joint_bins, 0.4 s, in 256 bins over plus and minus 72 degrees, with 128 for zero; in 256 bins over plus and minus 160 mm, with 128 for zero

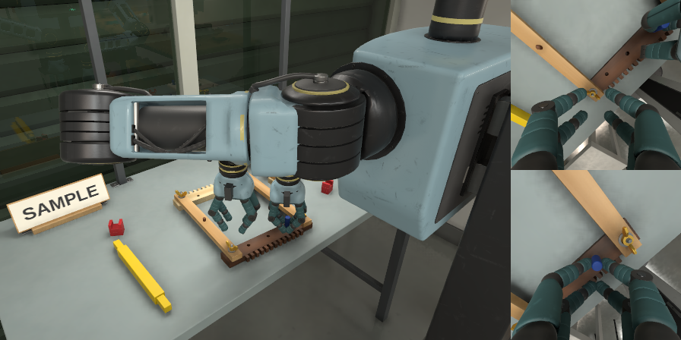R joints 43 19 -79 101 -135 94 35, 343 -11 45, 0 -3 -100, -73 -68 3, 9, tips 19 -11 131, 19 14 132, -19 6 130, -19 -6 130. L joints 87 43 -113 118 -105 69 -63, 370 131 108, 0 -1 -100, -79 -61 1, 24, tips 19 20 131, 19 -20 131, -19 -20 131, -19 20 131. Torso joints 801. Base. Camera -173 542 641, 65 -57 -50, -65 -76 1

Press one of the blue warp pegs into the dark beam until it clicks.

127 127 127 125 127 126 127 0 128 140 121 128 110 115 128 111 116 128 145 116 128 128 128 128 128 128 128 55 128 128 128 128 128 128 128 128 128 128 128 128 128 128 128 128
